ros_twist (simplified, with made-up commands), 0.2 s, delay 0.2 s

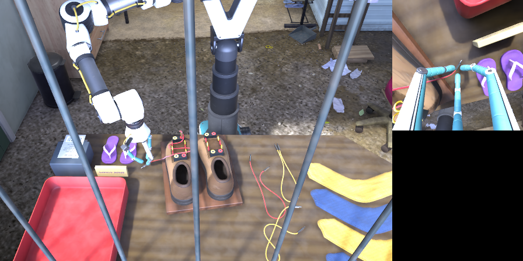R 463 -397 830, -3 5 -100, -87 -50 0, 16, tips 0 -14 199, 12 7 200, -13 8 199. Base. Camera 1298 -305 1835, -69 8 -72, 14 99 -2

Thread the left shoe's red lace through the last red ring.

twist: {linear: {x: -0.001, y: -0.002, z: 0.002}, angular: {x: 0.00, y: 0.00, z: 0.00}}
gripper: {position: 0.016}
thumb: {thumb_x: 0.000, thumb_y: 0.000, thumb_z: 0.000}
index: {index_x: 0.000, index_y: 0.000, index_z: 0.000}
middle: {middle_x: 0.000, middle_y: 0.000, middle_z: 0.000}
cmd_vel: {linear: {x: 0.000, y: 0.000}, angular: {z: 0.00}}
